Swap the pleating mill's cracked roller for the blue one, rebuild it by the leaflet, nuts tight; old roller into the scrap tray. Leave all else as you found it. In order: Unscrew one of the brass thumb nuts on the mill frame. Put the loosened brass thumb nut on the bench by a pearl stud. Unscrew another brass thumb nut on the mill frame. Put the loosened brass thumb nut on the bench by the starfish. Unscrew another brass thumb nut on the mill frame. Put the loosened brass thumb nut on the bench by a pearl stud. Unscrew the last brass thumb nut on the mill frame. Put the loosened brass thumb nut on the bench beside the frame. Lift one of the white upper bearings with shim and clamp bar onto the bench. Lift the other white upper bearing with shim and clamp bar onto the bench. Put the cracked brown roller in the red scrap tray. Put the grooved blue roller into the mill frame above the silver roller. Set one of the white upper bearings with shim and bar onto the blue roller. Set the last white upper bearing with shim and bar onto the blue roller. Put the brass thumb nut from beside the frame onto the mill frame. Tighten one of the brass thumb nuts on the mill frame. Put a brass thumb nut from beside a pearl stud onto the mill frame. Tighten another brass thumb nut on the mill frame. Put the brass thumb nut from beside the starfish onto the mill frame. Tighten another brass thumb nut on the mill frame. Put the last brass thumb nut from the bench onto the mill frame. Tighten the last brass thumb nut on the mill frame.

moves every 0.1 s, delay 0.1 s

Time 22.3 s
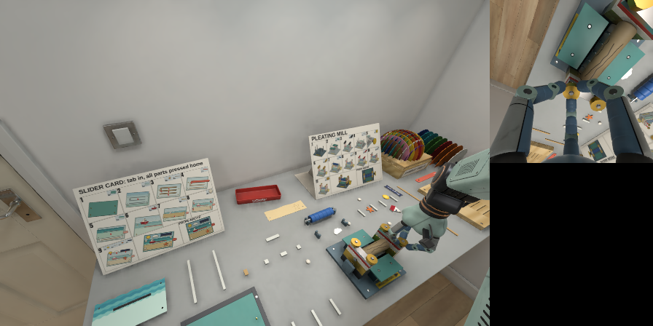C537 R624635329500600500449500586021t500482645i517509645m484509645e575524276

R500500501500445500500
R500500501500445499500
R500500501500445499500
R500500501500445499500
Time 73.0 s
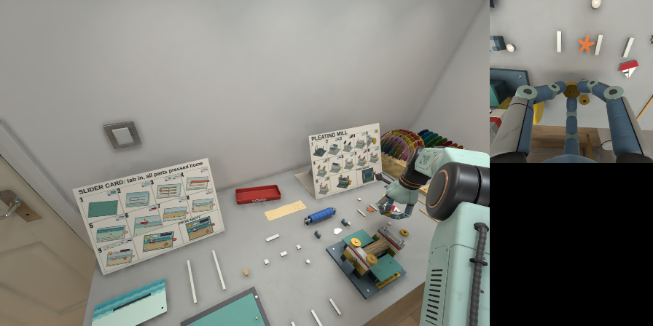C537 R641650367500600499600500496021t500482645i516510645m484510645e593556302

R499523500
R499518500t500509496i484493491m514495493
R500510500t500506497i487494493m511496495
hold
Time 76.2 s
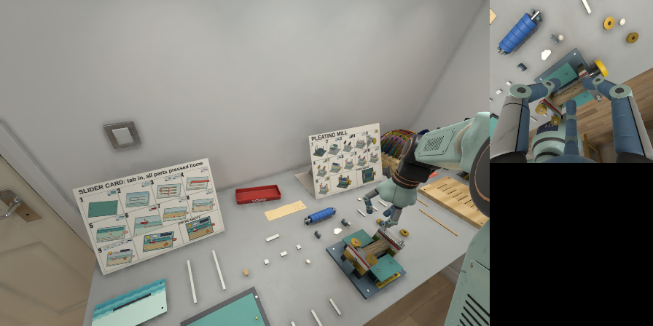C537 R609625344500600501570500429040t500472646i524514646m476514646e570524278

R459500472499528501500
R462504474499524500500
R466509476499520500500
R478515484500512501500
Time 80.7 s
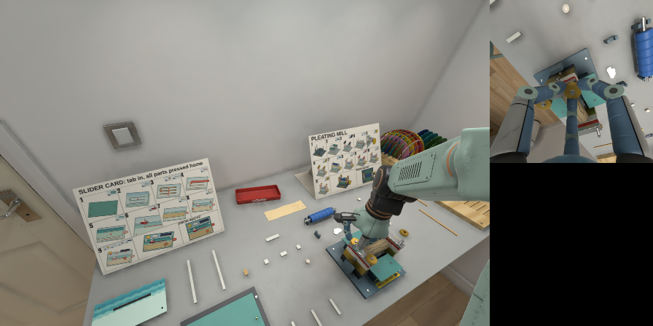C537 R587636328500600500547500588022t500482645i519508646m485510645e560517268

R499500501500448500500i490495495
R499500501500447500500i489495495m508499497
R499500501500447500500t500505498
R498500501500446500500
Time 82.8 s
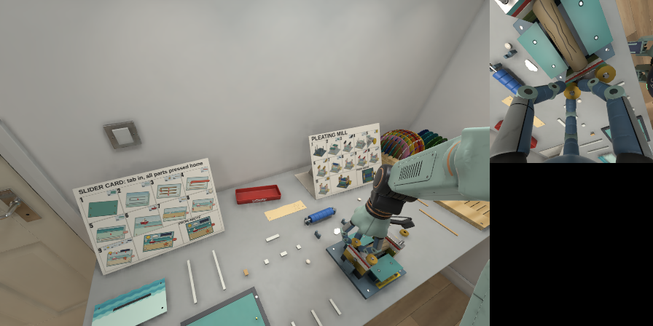C537 R587635329499600500434500425024t500481646i519510646m482509646e560517267

R500500499500528500500t500496500m497502500
R500500499500544500500i502501500
R500500500500552500500t500497500i501501500m498502500
R500500500500554500500t500497500i501501500m498502500
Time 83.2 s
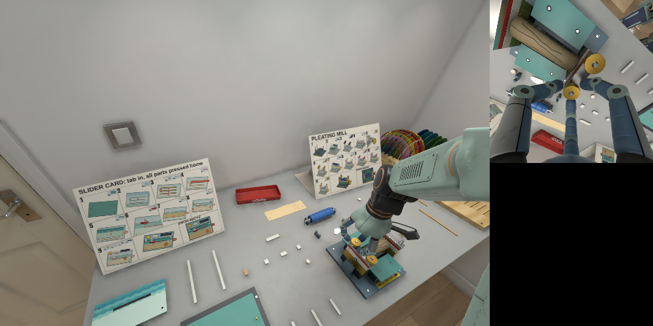C537 R587635328500600500407500464031t500477646i522511646m479511646e560517267

R500500500500554500500
R500500500500554501500t500498501i501501501
R500500501500553501500
R500500500500554501500
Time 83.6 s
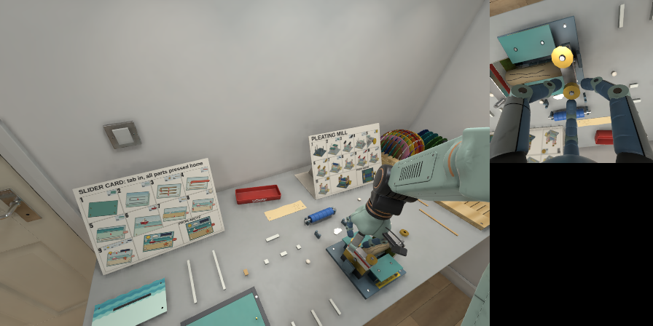C537 R587635328500600500409500543036t500474646i523513647m478513646e559517267

R500500500500553500500
R500500500500554500500
R500500500500554501500
R500500500500554501500
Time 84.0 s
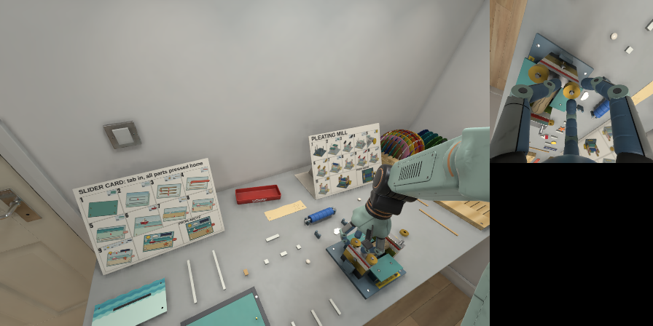C537 R587635328500600500468500595037t500473647i523513647m478513646e559517267

R500500500500554500500
R500500500500554500500
R500500500500554501500
R500500500500553501500
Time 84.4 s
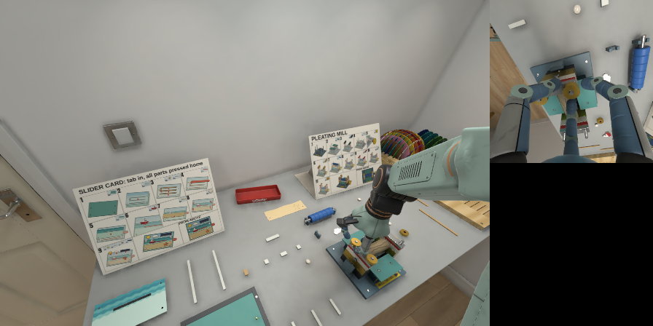C537 R587635328500600500546500589037t500473647i523513647m478513646e560517267

R500500500500554500500
R500500500500554500500
R500500500500554500500
R500500500500553500500
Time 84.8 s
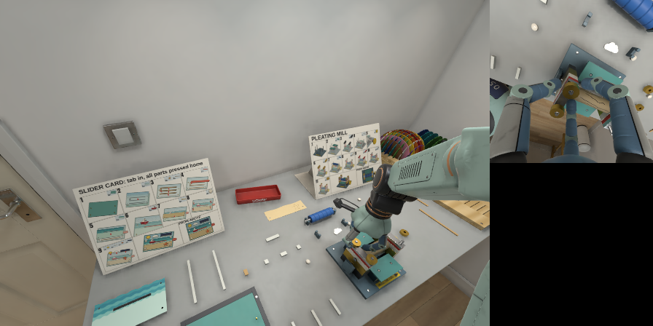C537 R587635328500600500596500528037t500473647i523513647m478513646e560517267

R500500500500554500500
R500500500500554500500
R500500500500554500500
R500500500501550500500
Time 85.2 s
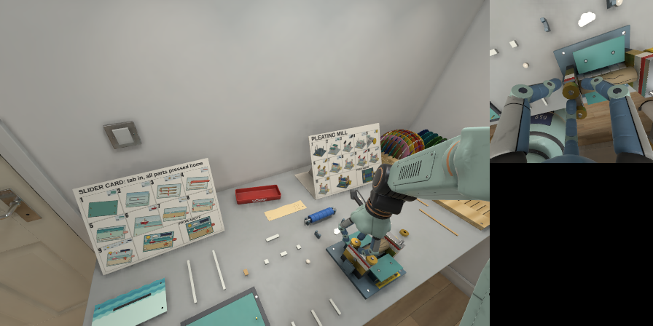C537 R587635328500600499587500450037t500473647i523513647m478513646e560517268

R500500500501531500500
R500500500500511500500
R500500500
hold
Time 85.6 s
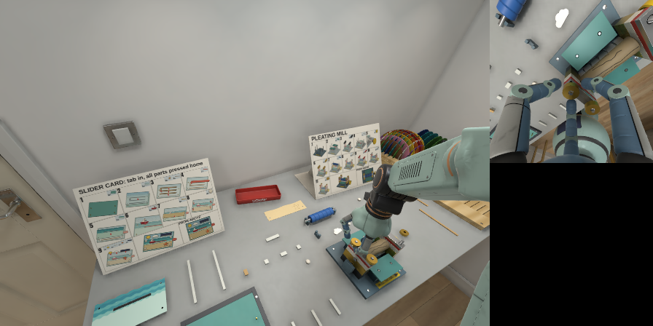C537 R587635329500600500561500421037t500473647i523513647m478513646e560517267

Rt500506500i495497500m504497501
R500500500500499500500t500511500m509495501
Rt500505500i495497500m504498500
R500500500500499500500i494497499m505497499
R500500499500498500500t500505498i495498498m506497497
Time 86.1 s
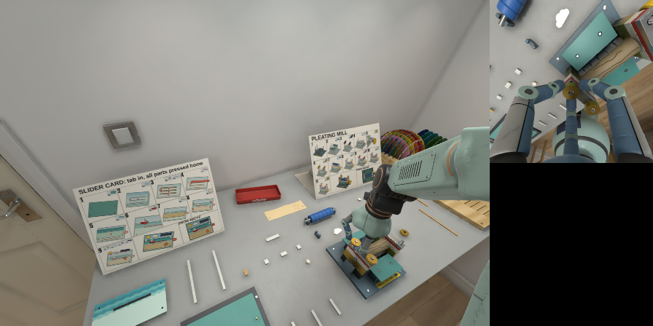C537 R587635329500600500562500422025t500480647i519510647m482510648e560517267

R500500499500495500500t500511496i490494495m513492494
R500500500500490500500t500516493i484492491m518490490
R500500500500481500500t500514494i487493493m515491492
R501500500500471500500t500512495i488493494m514492493
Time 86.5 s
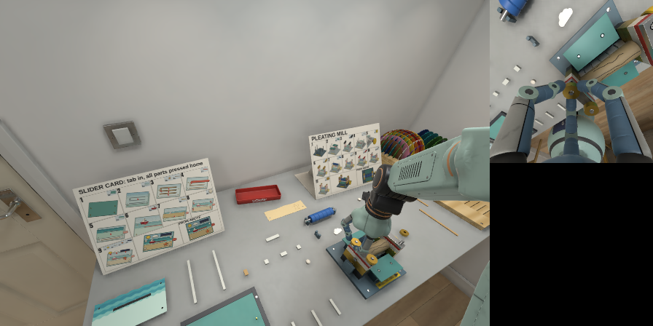C537 R587635328500600500571500430021t500481647i516509646m484509647e560517267

R501500500500459500500
R500500500500450500500t500512494i488492493m515492492
R500500500500445500500t500514494i486491492m517491491
R501500500500444500500t500515492i484490490m519490489
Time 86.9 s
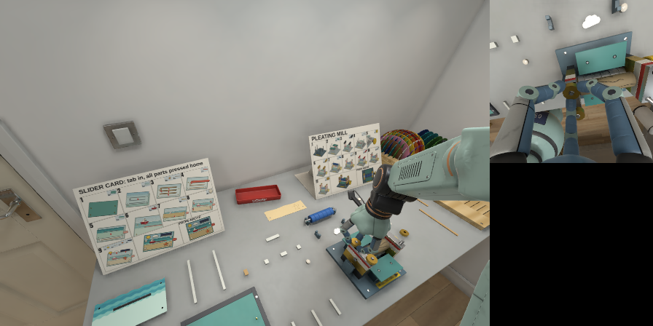C537 R587635328500600500599500487021t500481647i516509646m484509647e560517267

R501500500500444499500t500516492i483490490m520489488
R501500500500444499500
R501499500500444500500m519489489
R501499500500443500500
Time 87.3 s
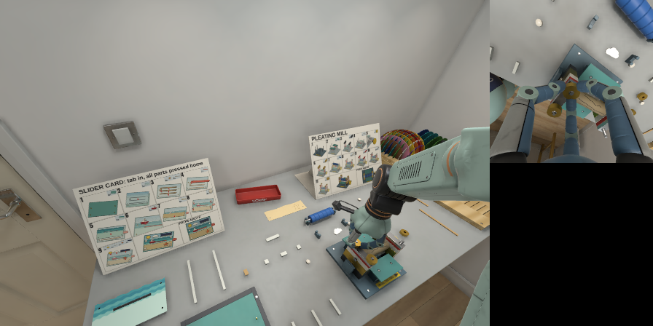C537 R587635328500600500583500556021t500481646i516509646m484509646e560517267

R501500500500444500500
R501500500500444500500
R501500500500445499500
R500500500500444499500
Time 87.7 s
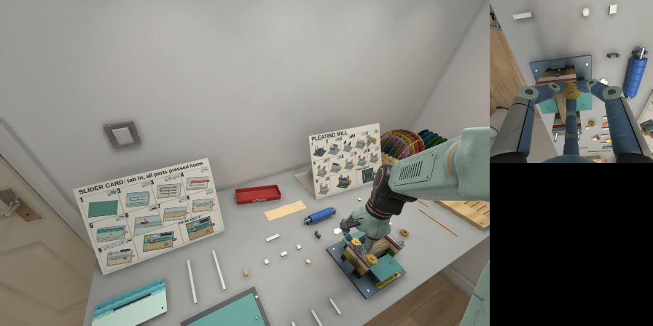C537 R587635328499600500514500599021t500481646i516509646m484509646e560517267

R500500500500443500500
R501500501500444500500
R500500500500444500500
R500500500500444499500
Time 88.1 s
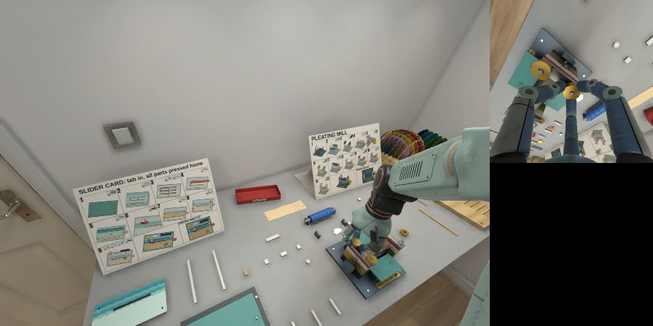C537 R587635328500600500436500576021t500482646i516509646m484509646e560517267

R500500500500444499500
R500500500500445500500i484489490
R500500500500444500500
R500500500500444500500
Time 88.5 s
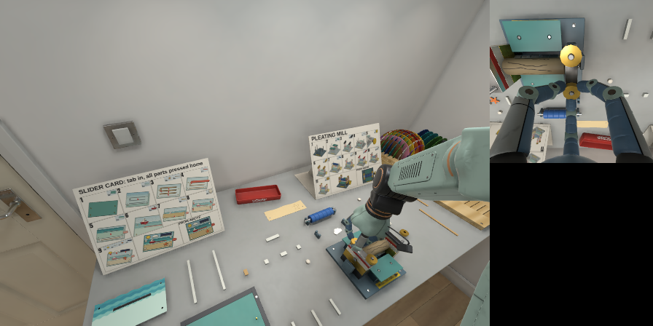C537 R587635328500600500400500492021t500482646i516509646m484509646e560517267

R500500500500444500500
R500500500500448500500
R500500500500467499500
hold
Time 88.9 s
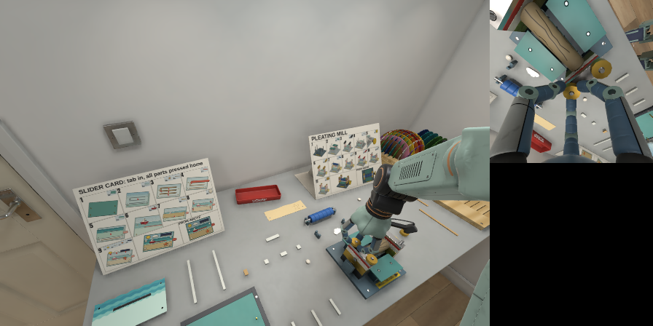C537 R587635328499600500434499425021t500482646i516509646m484509646e560517267

Rt500513494i487491492m517491491
Rt500511495i489492494m514493493
Rt500509497i492494496m511494495
Rt500503499i497498499m504498499
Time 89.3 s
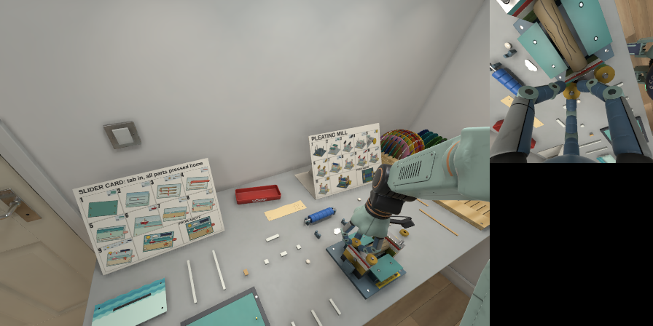C537 R587635328500600500437500422021t500481646i516509646m484510646e560517267

R500500499500502500500t500499500i500501500m499500500
R500500500500505500500t500497500i502502500m497501500
R500500500500511501500t500496499i504503499m496502499
R500500500500528501500t500494499i505504500m494503499
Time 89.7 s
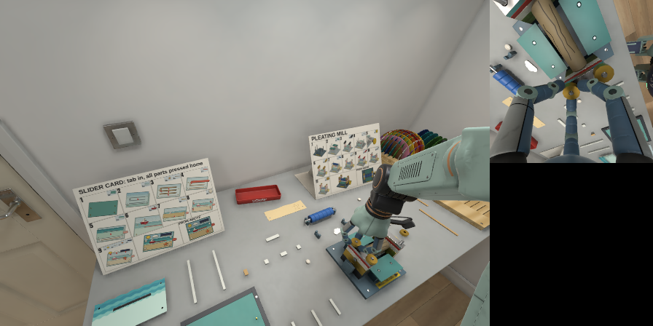C537 R587635328500600500434500425025t500479647i518509646m482511647e559517267

R500499500500545500500t500496500m496502500
R500500500500552500500i502501501
R500500500500554500500
R500500500500554500500
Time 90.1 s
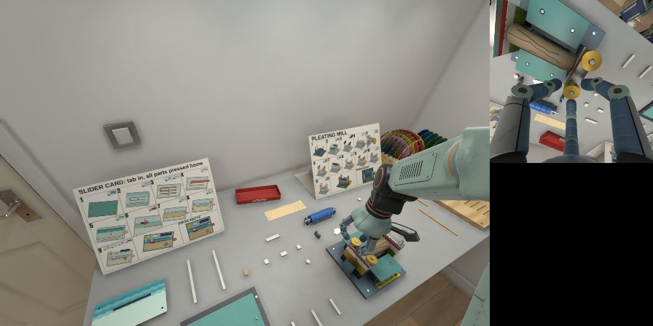C537 R587635328500600500404500473036t500474646i522513646m478513647e559517267

R500500500500554500500
R500500500500554501500
R500500500500554501500
R500500500500553500500
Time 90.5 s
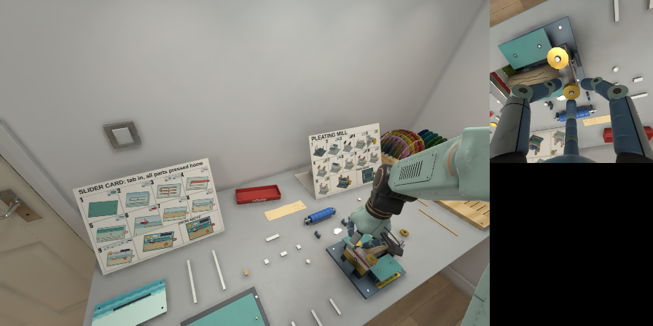C537 R587635328500600500419500559036t500474647i522513647m477513647e560517267

R500500500500554500500
R500500500500554501500
R500500500500555501500
R500500500500554500500
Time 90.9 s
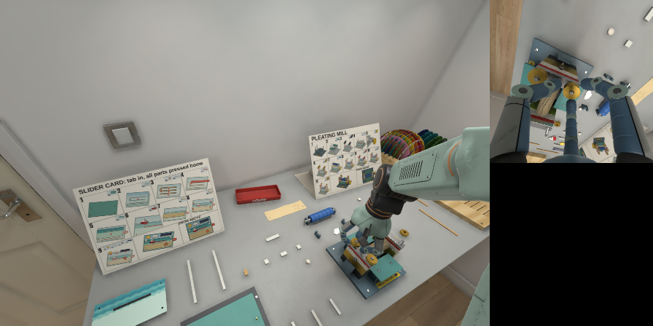C537 R587635328500600500477500597036t500474647i522513647m477513647e560517267

R500500500500554500500
R500500500500555500500
R500500500500554501500
R500500500500554501500
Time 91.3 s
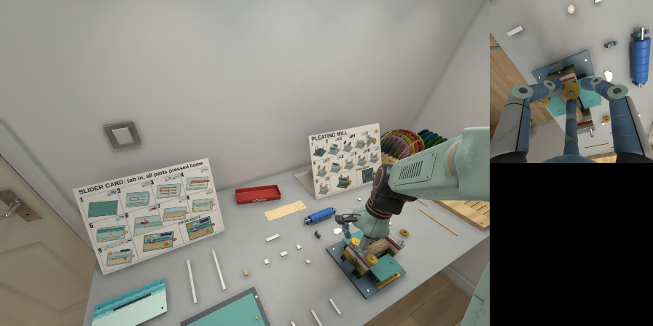C537 R587635328500600500555500583036t500474647i522513647m477513647e559517267

R500500500500554500500
R500500500500553500500
R500500500500554500500
R500500500500554500500
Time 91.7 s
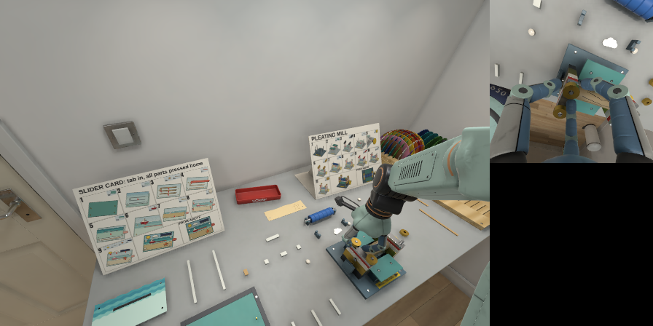C537 R587635328500600500599500517036t500474647i522513647m477513647e560517267

R500500500500554500500
R500500500500553500500
R500500500500550500500
R500500500500532500500
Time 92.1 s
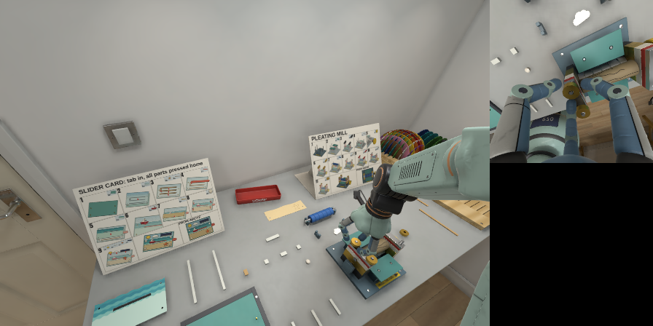C537 R587635328500600500580500440036t500474647i522513647m477513647e560517267

hold
hold
hold
Rt500510500i496498500m505498500
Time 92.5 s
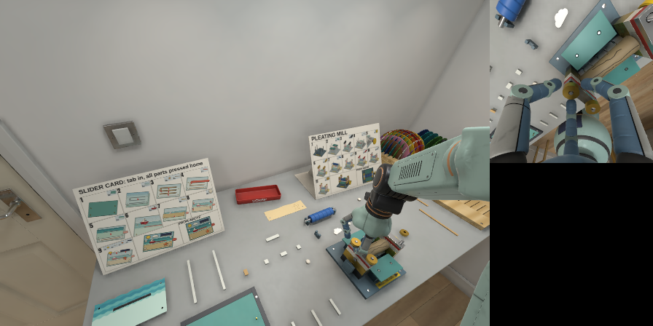C537 R587635328500600500560500420036t500474647i522513647m477513647e560517267

R500500500501499500500
Rt500505500i495498500m505497500
R500500499500498500500t500500499i495498500m505497500
R500500499500495500500i496497500m504497500
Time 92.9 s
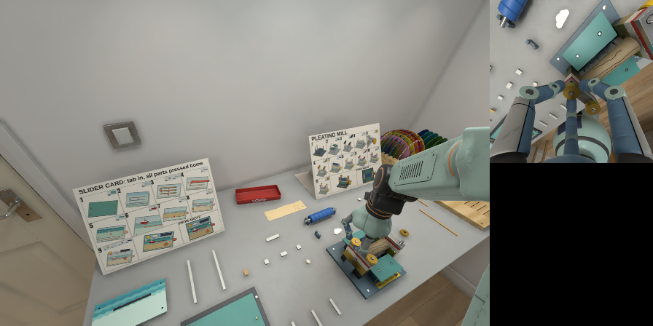C537 R587635328500600500561500421025t500480647i518511647m482511647e559517267

R500500500500491500500t500505498i497498498m503498498
R500500500500482500500t500512496i490494494m510495494
R500500500500471500500t500517493i484490490m517491490
R500500500500460500500t500517492i482489489m518490489
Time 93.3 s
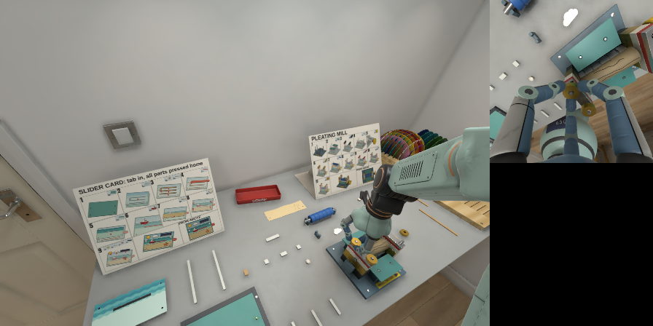C537 R587635328500600500581501441022t500482646i516510646m483509646e560517267

R500500499500453499500i483489490
R500499499500450499500m518490490
R501499499500449500500t500515493
R501499500500449500500
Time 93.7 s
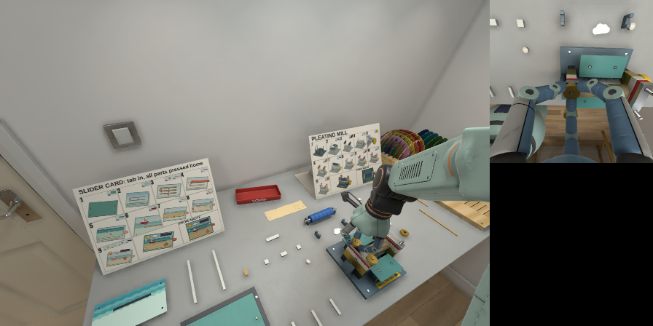C537 R587635328500600500600500501021t500482646i516509646m484510646e559517267

R501499500500449499500
R501500500500448499500
R501500500500448499500
R501499500500449500500
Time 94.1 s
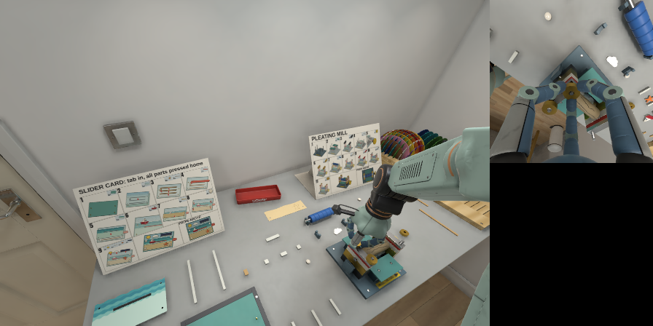C537 R587635328500600500571500571021t500482646i516509646m484510646e560517267

R501499500500449500500
R501500500500449499500
R501500500500448499500
R501500500500449499500
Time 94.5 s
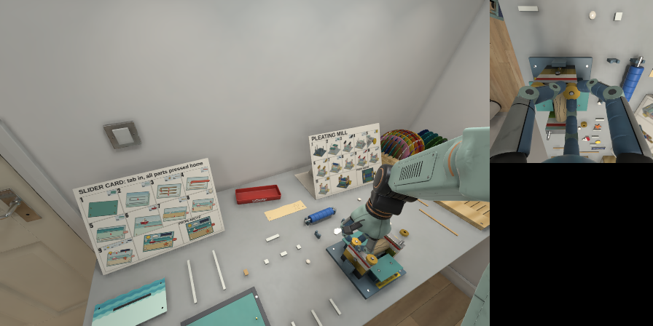C537 R587635328500600500503500600021t500482646i516509646m484510646e560517267

R501500500500448500500
R500500501500448500500
R500500501500449499500i483490490m517488490
R500500500500449499500
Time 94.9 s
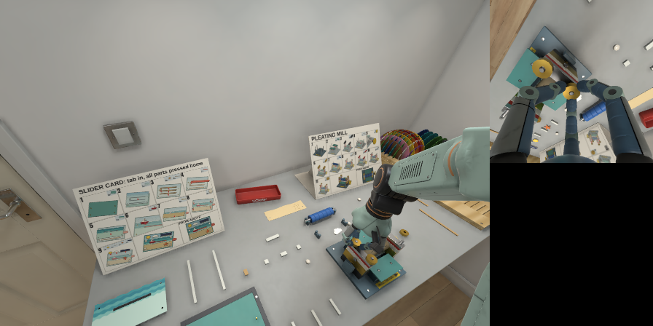C537 R587635328500600500432500573021t500482646i516509646m484510646e560517267

R500500500500449500500
R500500501500449500500
R500500501500449500500
R500500500500448500500
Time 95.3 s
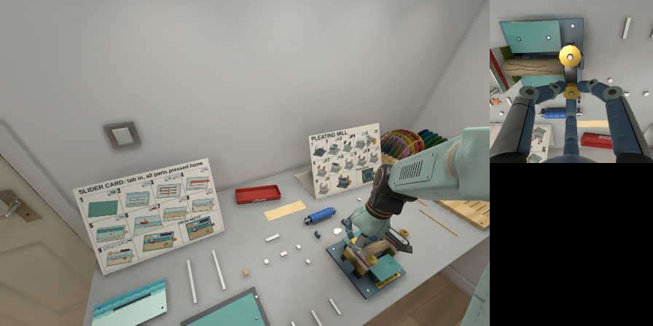C537 R587635328500600500400500505021t500482646i516509646m484509646e559517267

R500500500500448500500
R500500500500449499500
R500500500501452499500
R499500500500469500500
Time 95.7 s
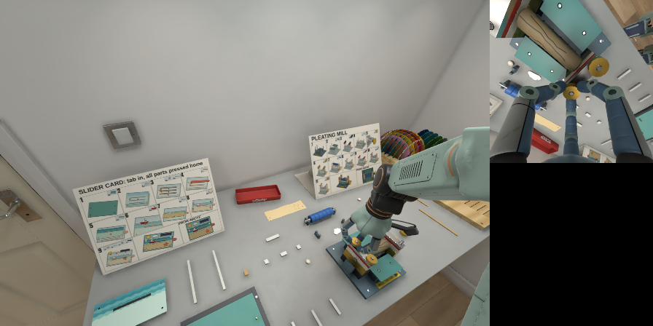C537 R587635328500600500424500434021t500482646i516509646m483509646e559517267

hold
hold
hold
R500500500500501500500t500508497i492495496m510494495
R500499500500502500500t500501500i499500500m501500500
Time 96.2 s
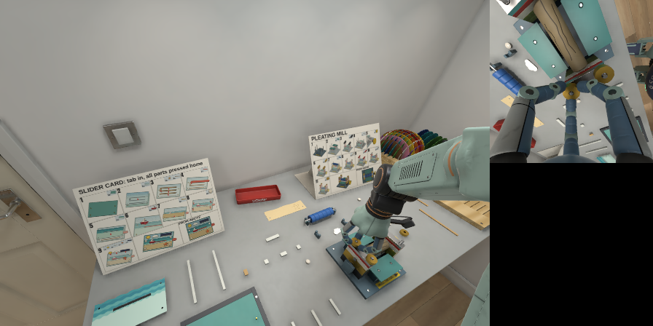C537 R587635328500600500437500422021t500482646i516509646m483509646e559517267

R500499500500505500500t500498500i502501500m498501500
R500499500500511500500t500496500i503502500m496502500
R500499500500529500500t500494500i505503500m495502500
R500500500500546501500t500494500i505503500m496502500
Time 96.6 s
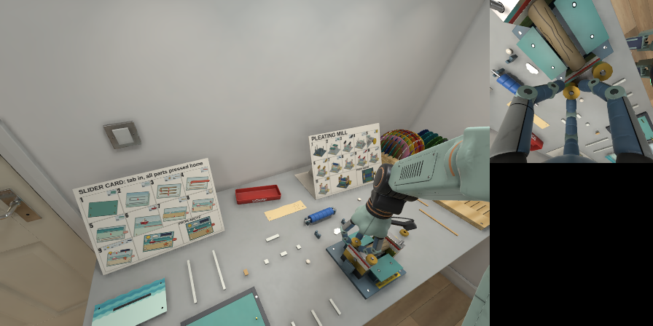C537 R587634328500600500421500438030t500478647i520511646m480511646e559517267

R500500500500554501500i503501501
R500500500500554500500t500499500
R499500500500555500500
R499500500500556501500
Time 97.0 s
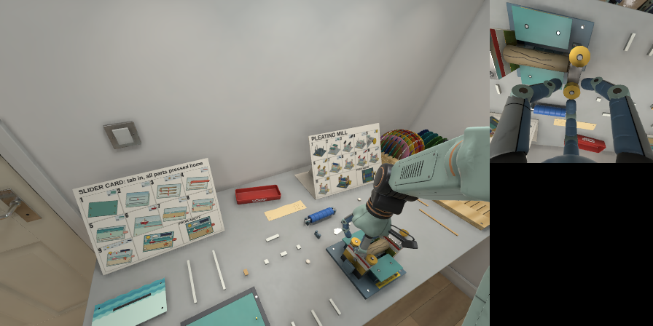C537 R587634328500600500400500504036t500474647i523513647m477513647e559517267

R500500500500555501500
R501500500500554500500
R500500500500554500500
R500500500500555501500
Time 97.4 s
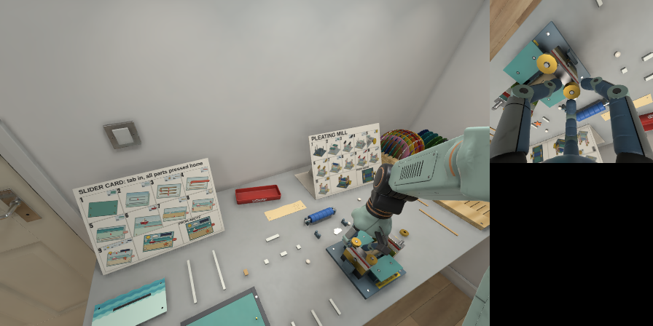C537 R587634328500600500435500576036t500474647i523513647m477513647e559517267

R500500500500556501500
R500500500500555501500
R500500500500555500500
R500500500500554500500
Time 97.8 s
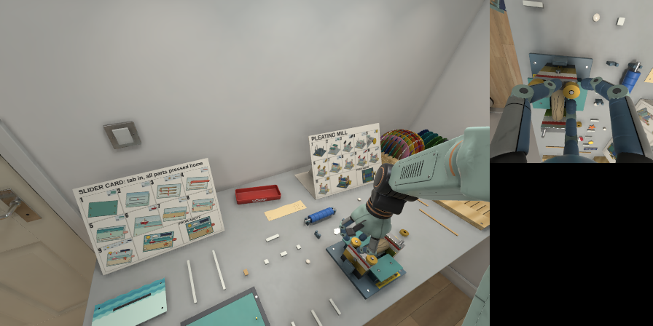C537 R587634328500600500513500599036t500474647i523513647m477513647e559517267

R500500500500554501500
R500500500500556501500
R500500500500556500500
R500500500500554500500
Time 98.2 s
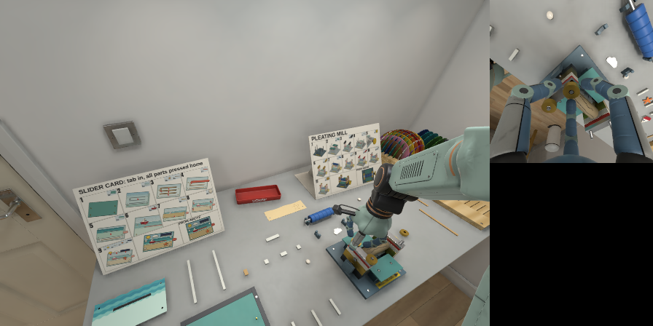C537 R587634328500600500587500550036t500474647i523513647m477513647e559517267

R500500500500555500500
R500500500500555500500
R500500500501555500500
R500500500501555501500
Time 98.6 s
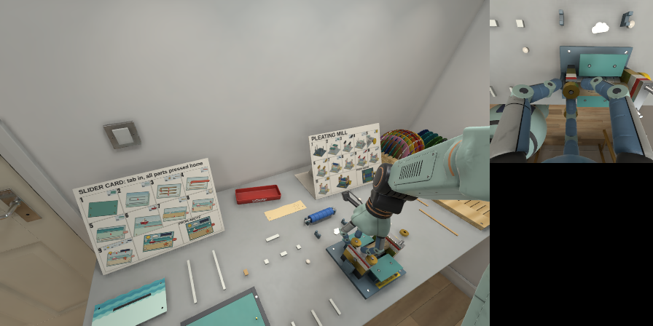C537 R587634328500600500598500479036t500474647i523513647m477513647e559517267

R500500500500554501500
R500500500500551500500
R500500500500532500500
R500500500500512500500
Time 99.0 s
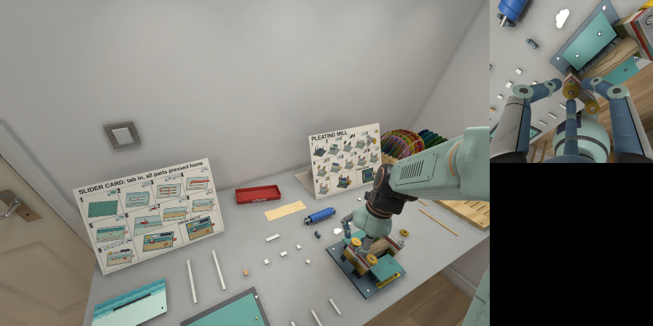C537 R587634328500600500557500418036t500474647i523513647m477513647e559517267

R500500500
hold
Rt500506500i495497500m505497500
Rm509495500
R500500500500499500500t500506500i495497500m505498500
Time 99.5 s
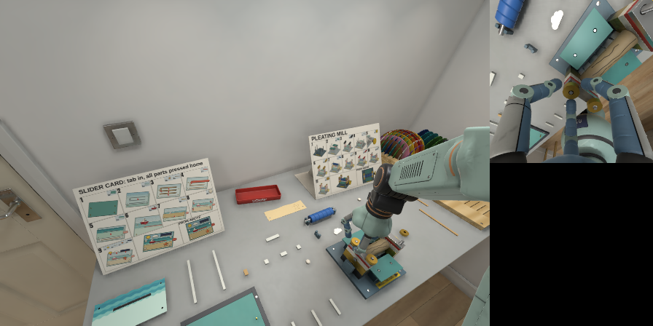C537 R587634328500600500553500415034t500476647i522512647m478512647e559517267

Rt500505500i494497500m505498500
R500500500500498500500t500504498i494497497m505497497
R500500500500495500500t500507496i491495495m510494495
R500500500500491500500t500511494i487492492m514492492
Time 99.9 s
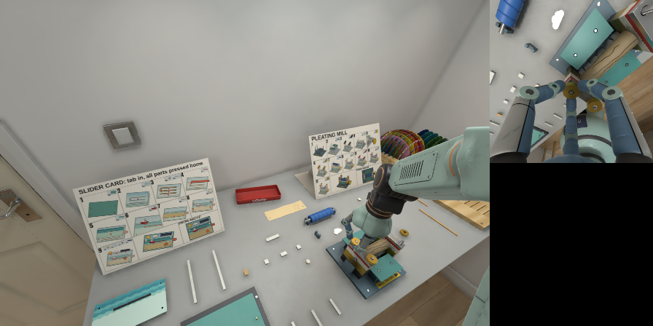C537 R587634328500600500555500416024t500481647i517510647m482510647e559517267

R500500500500481500500t500510495
R500500500500471500500
R500499500500460500500i489492494
R500499500500452500500
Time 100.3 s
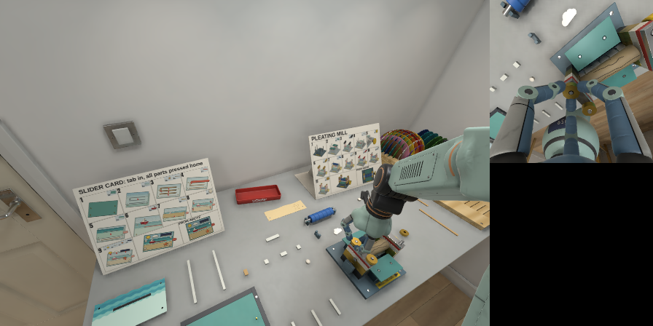C537 R587635328500600500575500434022t500481646i516510646m483509646e559517267

R500499500500449499500t500511495i487491493m515492492
R500499500500448499500t500513494i485490491m517491491
R500499500500448500500t500514493i484489490m518490489
R500500500500448500500
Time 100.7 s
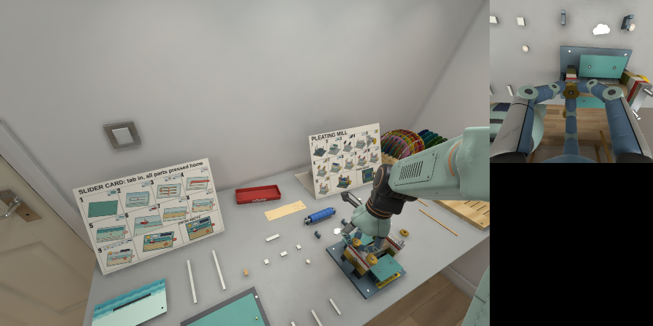C537 R587635328500600500600500503021t500481646i516510646m483509646e559517267

R500499500500447500500m518490490
R500499500500447499500
R500499500500448499500
R500499499500448500500
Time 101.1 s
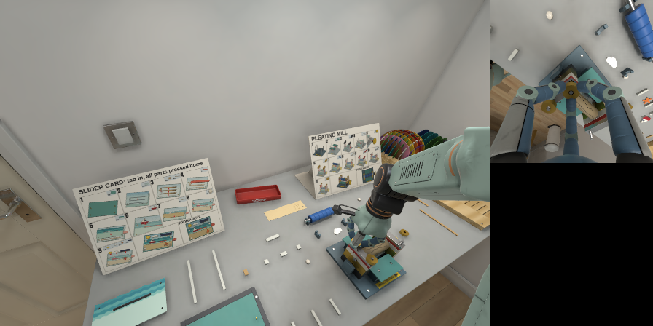C537 R587635328500600500568500573021t500481646i516509646m484509646e559517267

R500500500500448500500
R500499500500447499500
R500499500500448499500
R500500500500447500500
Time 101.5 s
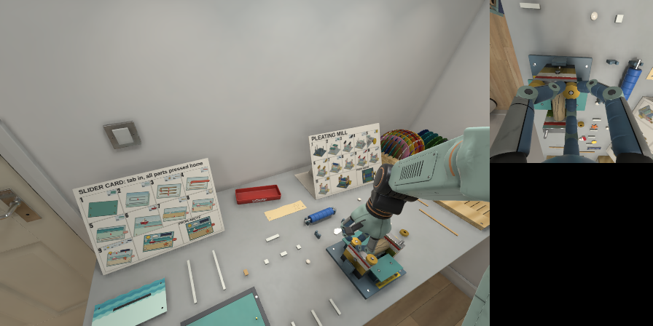C537 R587635328500600501487499599021t500482646i516509646m484509646e559517267

R501499499500447500500
R501499500500448499500
R500500500500447499500
R500500500500448499500i484488490m517488490
